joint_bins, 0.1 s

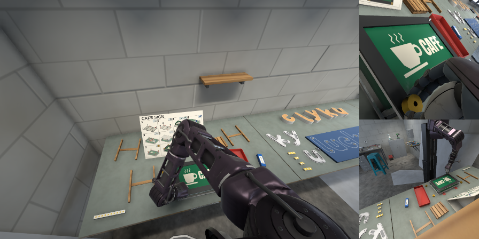R joints 74 11 -144 102 -116 78 16, 324 -146 903, 0 0 -100, 7 -100 0, 19, tips 11 23 104, 20 54 105, 5 55 105, -9 35 48, -18 34 43. Torso joints 880. Base. Head -28 42. Camera 126 -41 1608, 66 -34 -67, -47 -89 0

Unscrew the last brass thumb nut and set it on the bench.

130 129 128 130 129 129 128 14 128 128 128 128 128 128 128 128 128 128 128 128 128 128 128 128 128 128 128 128 128
